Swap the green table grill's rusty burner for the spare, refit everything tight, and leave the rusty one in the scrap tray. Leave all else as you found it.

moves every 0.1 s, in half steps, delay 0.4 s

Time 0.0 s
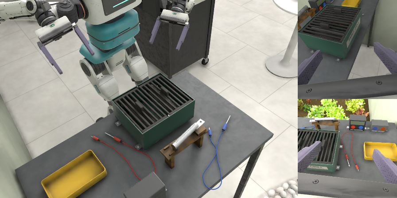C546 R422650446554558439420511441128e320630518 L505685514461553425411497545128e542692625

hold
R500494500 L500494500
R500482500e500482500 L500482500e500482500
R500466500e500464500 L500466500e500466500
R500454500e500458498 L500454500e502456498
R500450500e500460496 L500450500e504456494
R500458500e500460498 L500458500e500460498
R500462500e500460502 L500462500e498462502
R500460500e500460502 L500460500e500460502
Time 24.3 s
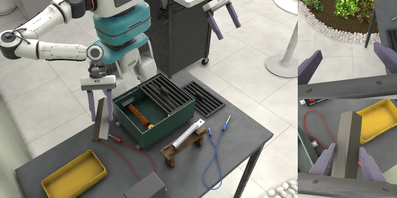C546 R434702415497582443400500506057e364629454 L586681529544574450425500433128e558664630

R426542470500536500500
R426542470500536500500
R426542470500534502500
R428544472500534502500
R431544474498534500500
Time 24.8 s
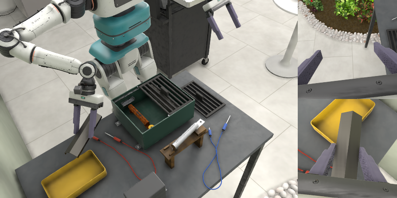C546 R414714406477582448408500540057e362629456 L586681529544574450425500433128e558664630

R439542476498530500500
R457530483500520500500
R475518491500512500500
R488508497
hold
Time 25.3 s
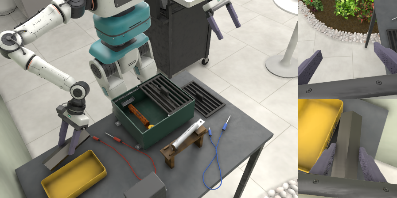C546 R394727398461582458426500567057e363631454 L586681528544574450425500433128e558664630

hold
hold
R500506500e506494492
R500514500e510500493
R502520500
R500526502
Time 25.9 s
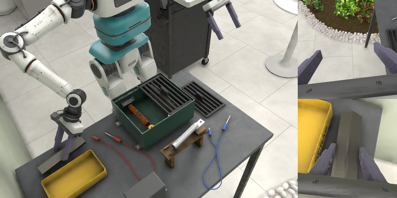C546 R390729397459582460430500571057e364632454 L586681528544575450426500433128e558664630

R502520500
R500514500500500500520
hold
hold
hold
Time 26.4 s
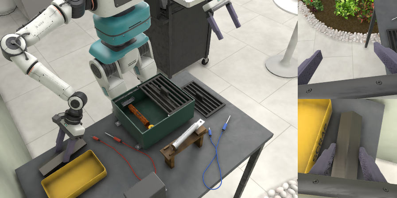C546 R391734397459582460430500571057e367633452 L586681528544575450425500433128e558664630

hold
hold
hold
hold
R500490500
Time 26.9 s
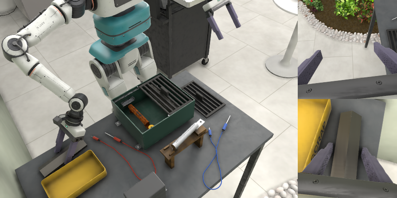C546 R390735397459582460430500571077e367633452 L586681529544574450425500433128e558664630

R500474500500500500460
R500448500500500500460
R506430502502498500460
R528434506506488500500
R551448511510478501500
R567464514512474501477
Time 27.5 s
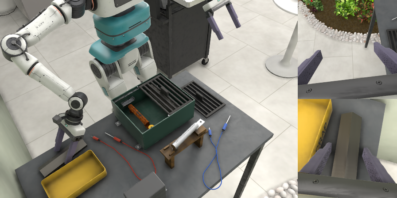C546 R391731397459582460430500571077e364631454 L586681528544575450426500433128e558664630

R573474516514470499500
R577476518516468499500
R577476518516468499500
R579476519516468499500
R579476519516468499500
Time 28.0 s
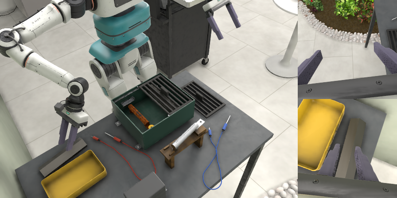C546 R403717400466585460419495558037e363629454 L586681529544575450426500433128e558664630

R577478518516468499500
R575476518514468499500
R577476520514468499500e535498478
R577476520516468499500
R577476518516468499500
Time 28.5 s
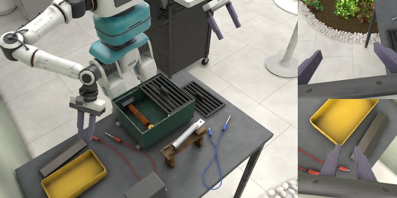C546 R425710405479591465405489528032e370630450 L586681529544574450426500433128e558664630

R577476520516470497500
R575478522516470497500
R575478520516468499500
R575480520514468499500
R577480520514468499500
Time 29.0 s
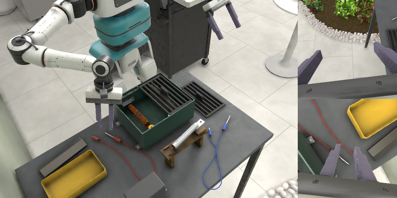C546 R446703411490596474401488496032e382630443 L586681529544575450426500433128e558664630

R575480520516468499500
R575482522516468499500
R573494522514468497500
R569510520512470499500e558502495
R551540515510478499500e546512499
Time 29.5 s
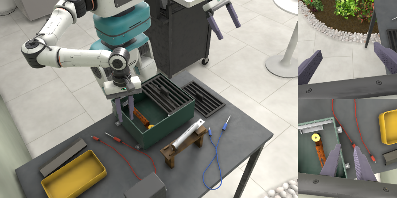C546 R467697417497599487407492464032e398631439 L586681529545574450426500433128e558664630

R534566508508486498500e532524502
R516582503
R504580500
R500560500
R500536500
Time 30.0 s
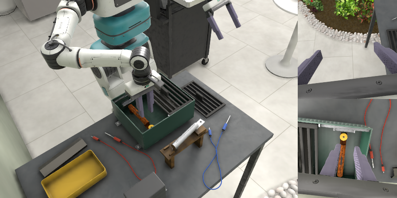C546 R485701422500600499419499441032e412634437 L587681529544574450426500433128e558664630

R500518500
hold
hold
hold
R498500500500502500500
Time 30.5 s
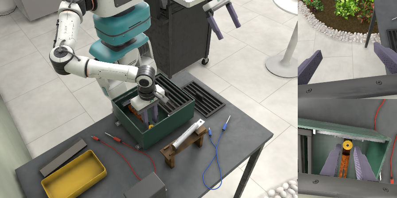C546 R486718422500600500420500440032e414639438 L586681528544574450426500433128e558664630

R500502500500508500500
R500504500500514500500
R502504500500520500500
R500506500500524500500
R500508500500524500500
R500512500500520500500
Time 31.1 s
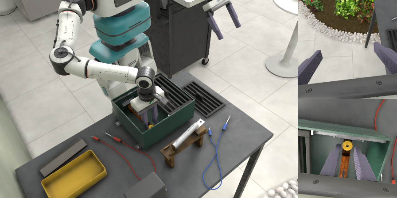C546 R486718422500600500418500443032e414640438 L586681529544574450426500433128e558664630

R502514502500514500500
R502516502
R500516500
R498512498
hold
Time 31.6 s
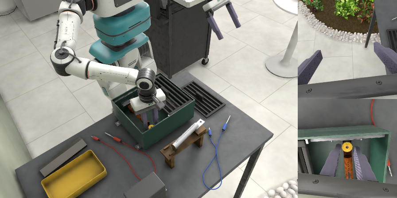C546 R486721422500600500408500461032e414641439 L586681529544574450426500433128e558664630

R500500500
R500500500498500500467
hold
hold
hold
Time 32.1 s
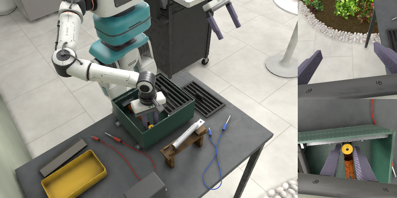C546 R486723422500600500407500463032e415642439 L586681529544574450426500433128e558664630

hold
hold
R498498500500498500500
R498498500500486500500
R498498500500474500500
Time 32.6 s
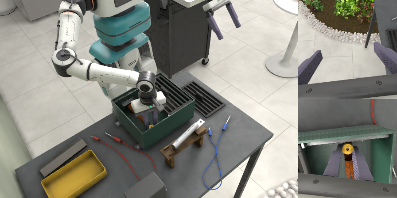C546 R486723422500600499407500463024e414642439 L587681529544575450426500433128e558664630

R498498500502462500500
R498498500502456500500
R498498498500454500500
R498500498500452500500
R498500498500452500500
R498500498500456500500
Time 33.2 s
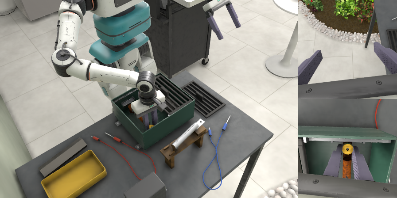C546 R486723422500600500418500443024e414642439 L587681528544575450426500433128e558664630

R498500498500460500500
R498500498500468500510
R498500498500482500508
hold
hold
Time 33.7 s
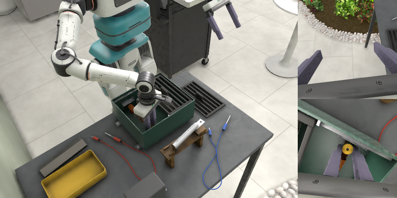C546 R486723422500600500450500413024e414641439 L587681529544574450426500433128e558664630

R502498502
R502492502
R500486500
R500484500
R500486502500504500475
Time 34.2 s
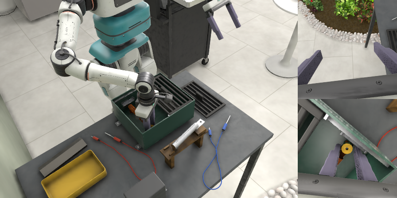C546 R485723421500600500461500408032e414641439 L586681528544575450425500433128e558664630

R502492500500530500500
R502498498500560500500
R502502498500584500500
R502502500500598500500e504500500
R504500500500602500500
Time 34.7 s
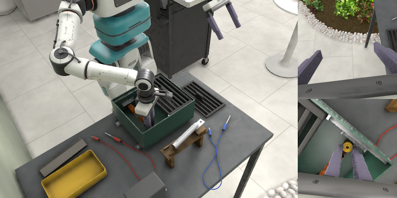C546 R486720421501600500457500410005e413640439 L586681529544574450425500433128e558664630

R504498498500604500500
R502500500500604500500
R502500498500604500500
R500500500500604500500
R500502500500604500500
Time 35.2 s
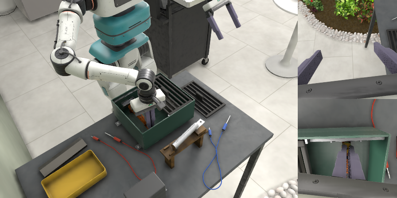C546 R486720421500600500403500474005e414641439 L586681529544574450426500433128e558664630

R500502500500604500500
R500502500500602500500e500500500
R500502500500590500500
R500502500500572500500
R500506500500542500500
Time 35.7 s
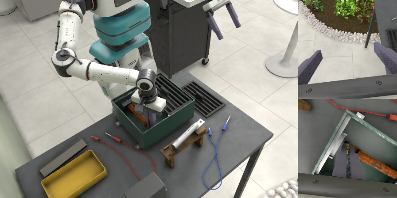C546 R487720421500600500426500567005e415643439 L586681529544574450425500433128e558664630

R500510500500514500500
hold
hold
hold
R500506500500466500500
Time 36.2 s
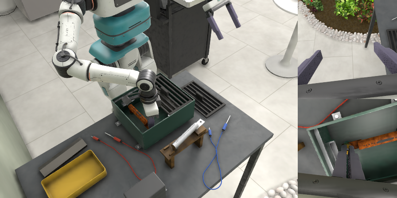C546 R487721421500600500481500598005e415644439 L586681529544574450425500433128e558664630

R500506500500432500500
R500506500500410500500
R500506500500396502500
R500504500500390502500
R500506500500388500500
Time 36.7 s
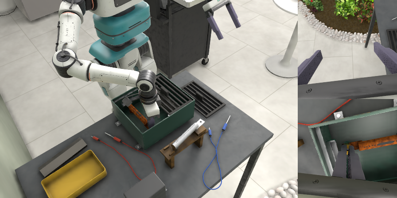C546 R487721421500600500458500591005e415643439 L586681529544574450425500433128e558664630

R500506500500388500500
R500504500500388500500
R498504500500388500500
R498504502500390500500
R496504500500390502500
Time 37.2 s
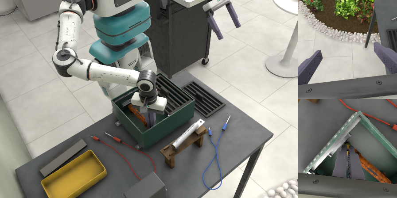C546 R487721421500600500400500502005e415642439 L586681529544574450426500433128e558664630

R496504500500388502500e502490498
R496504500500388502500
R496504500500390500500
R496504498500390500500
R496504498500390502500
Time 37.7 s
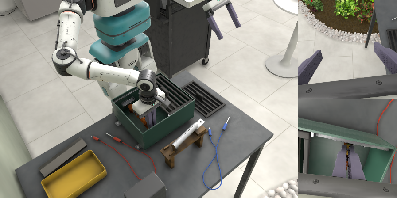C546 R487721421500600500439500421005e415640439 L587681529544574450426500433128e558664630

R498504498500390502500
R498504498500390502500
R498504498500390500500
R498504498500388500500
R498504498500388500500
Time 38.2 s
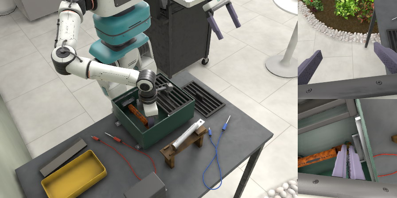C546 R487721421500600500538500407005e415639438 L586681529544574450426500433128e558664630

R498504498500390502500
R498504498500390502500
R498504498500390500500e500490498
R500504500500390500500
R500504500500392500500
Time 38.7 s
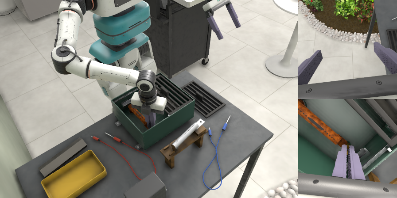C546 R487721421500600501599500486005e416638438 L586681529544574450426500433128e558664630

R500504500500404500500
R498504500500422500500
R498504500500454500500
R498504500500484502500
R498504500500496502500
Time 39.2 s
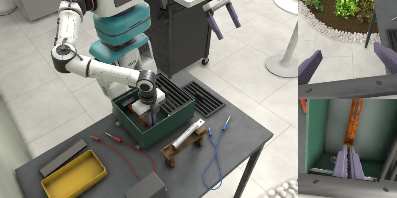C546 R487721421500600500565499576005e416637438 L586681529544574450425500433128e558664630

hold
hold
R498498500500500500500
R498494500500506500500
R500492500500532500500
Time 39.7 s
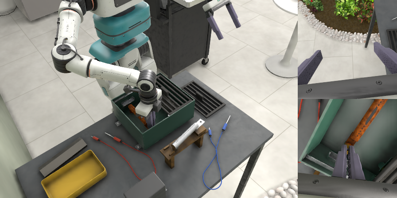C546 R487721421500600500548500588005e416637438 L586681529544574450426500433128e558664630

R502494500500562500500
R502498500500588500500
R500502500500602500500
R498502500500608500500
R500500500500608500500
R500500500500608500500e500498500
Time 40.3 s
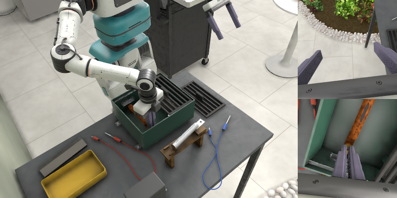C546 R487720421500600500575500567005e415637438 L586681529544574450426500433128e558664630

R500500500500608500500
R500500500498608500500
R500500500498610500500
R500500500500610498500
R500500500500608498500
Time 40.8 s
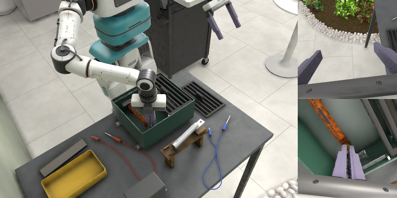C546 R487720421500600500596500471005e415637438 L586681528544574450426500433128e558664630

R500500500500608500500
R500500500500608500500
R500500500500608500500
R500500500500608500500e500498500
R500500500498610500500
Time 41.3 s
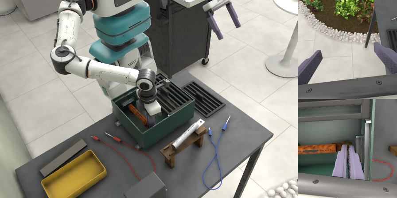C546 R487720421500600500523500403005e415639438 L586681529544574450425500433128e558664630

R500500500498610500500
R500500500500608500500
R500500500500608498500
R500502500500608500500
R500500500500608500500
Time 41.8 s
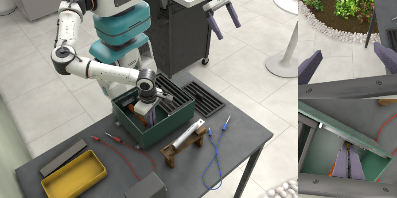C546 R487720421500600500427500432005e415640439 L586681529544574450426500433128e558664630

R502500500500608500500
R498500500500610500500
R500502500500610500500e500500500
R500502500500606500500
R500502500500594500500
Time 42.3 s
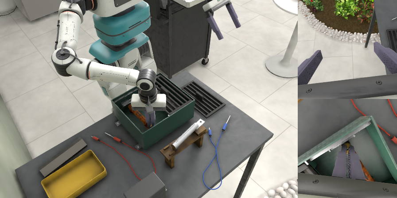C546 R487720421500600500404500528005e415642439 L586681529544575450426500433128e558664630

R500502500500576500500
R500506500500544500500
R500508500500510500500
R500506500500470500500
R502504500500436500500
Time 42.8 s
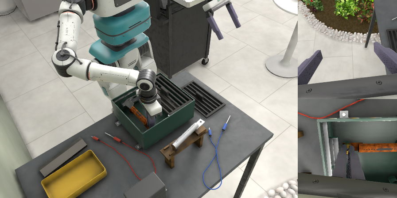C546 R487720421500600500468500595005e415643439 L586681529544575450425500433128e558664630

R500504500500410500500
R500504500500396500500
R500504502500390500500
R500504502500388502500
R500504502500388502500
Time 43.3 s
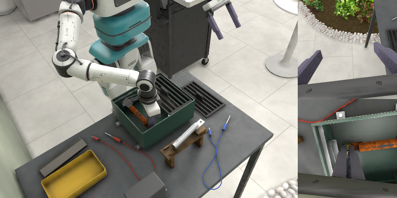C546 R487721421500600500450500587005e415643439 L586681529544574450425500433128e558664630

R498504500500390500500
R498504502500390500500
R498504500500388500500
R498504500500388502500e500490498
R498504500500390502500
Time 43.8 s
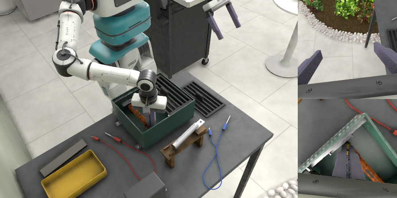C546 R487721421500600500400500502005e415641439 L586681529544574450426500433128e558664630

R498504500500390502500
R498504500500390500500
R498504498500390500500
R498504498500388502500
R498504498500388502500
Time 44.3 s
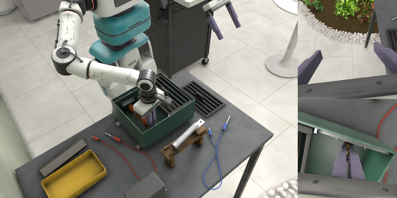C546 R487721421500600500448500415005e415640438 L586681529544574450426500433128e558664630

R498504498500390500500
R498504498500390500500
R498504498500390502500
R498504498500390502500
R498504498500390500500e500490498
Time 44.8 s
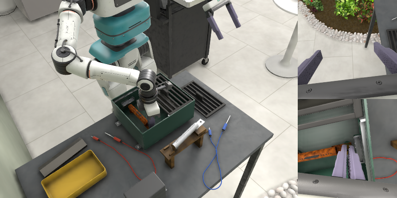C546 R487721421500600500556500417005e415639438 L586681529544574450425500433128e558664630

R498504500500390500500
R498504498500390502500
R498504498500390502500
R498504498500392500500
R498504500500404500500
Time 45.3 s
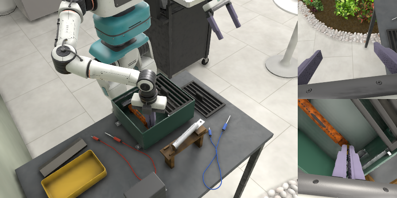C546 R487721421500600500600500507005e416637438 L586681529544574450426500433128e558664630

R498504500500422500500
R498504500500454500500
hold
hold
R498498500500500502500
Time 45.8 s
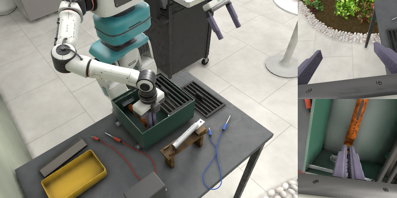C546 R487721421500600500560500580005e416637438 L586681529544574450426500433128e558664630

R498494500500504502500
R500492500500532500500
R500494500500564500500
R500498500500588500500
R500500500500602500500
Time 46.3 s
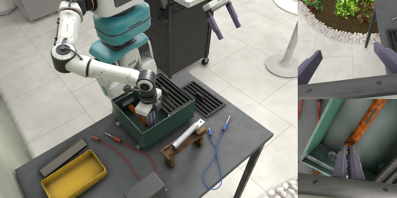C546 R487720421500600500549500587005e416636438 L586681528544575450426500433128e558664630

R500500500498608500500e498498500
R500500500498608500500
R500500500500608498500
R500502500500608498500
R500500500500608500500
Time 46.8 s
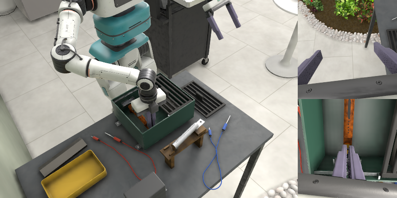C546 R487719421500600500595500532005e415636438 L586681528544574450426500433128e558664630

R500500500500608500500
R500500500500610500500
R500500500500610498500
R502500500500608498500e498498500
R500502500500608500500
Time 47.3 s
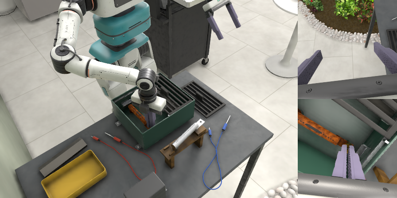C546 R487719421500600500576500435005e415638438 L586681529544574450426500433128e558664630

R500500500500608500500
R500500500500608500500
R500500500500608500500
R500500500500610500500
R500500500498610500500
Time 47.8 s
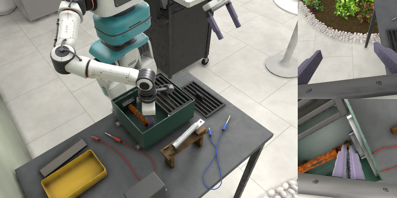C546 R487719421500600500481500402005e415638438 L586681529544574450426500433128e558664630

R500500500498608500500
R500500500500608500500
R500500500500608500500e502500500
R500500500500608500500
R500500500500608500500
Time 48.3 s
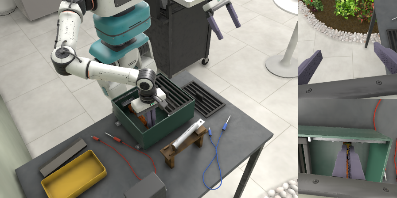C546 R487719421500600499406500467005e415640439 L586681529544575450426500433128e558664630

R500502500500610500500
R500502500500608500500
R500502500500594500500
R500502500500576500500
R500506500500544500500
